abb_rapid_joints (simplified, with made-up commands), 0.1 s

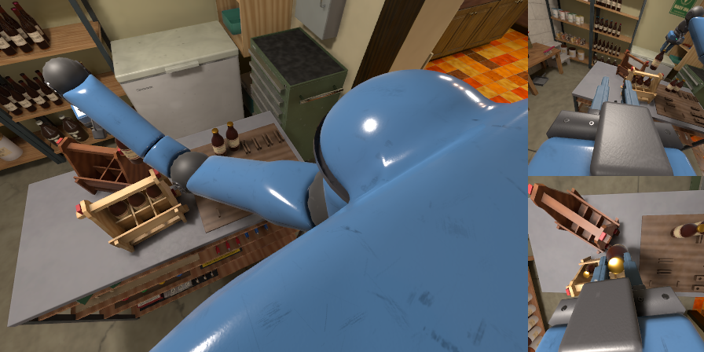R joints -14 55 69 -9 -105 23, 745 -84 395, 36 -7 -93, -22 -98 -1, 29. L joints 96 -6 143 100 -109 -40, 271 403 445, 96 -24 -13, -24 -97 5, 26. Torso joints 826. Base. Camera 80 -50 878, 37 -39 -84, -72 -69 0
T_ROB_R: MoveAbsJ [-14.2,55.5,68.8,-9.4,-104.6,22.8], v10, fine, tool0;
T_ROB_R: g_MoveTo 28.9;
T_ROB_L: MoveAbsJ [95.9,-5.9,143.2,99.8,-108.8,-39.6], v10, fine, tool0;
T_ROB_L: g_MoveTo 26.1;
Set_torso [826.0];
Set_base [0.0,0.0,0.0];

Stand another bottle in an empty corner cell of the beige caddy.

T_ROB_R: MoveAbsJ [-18.7,56.8,70.2,-10.4,-106.3,24.9], v400, fine, tool0;
T_ROB_R: g_MoveTo 0.0;
T_ROB_L: MoveAbsJ [96.1,-5.9,143.2,100.0,-109.0,-39.5], v10, fine, tool0;
Set_base [0.1,0.1,0.0];
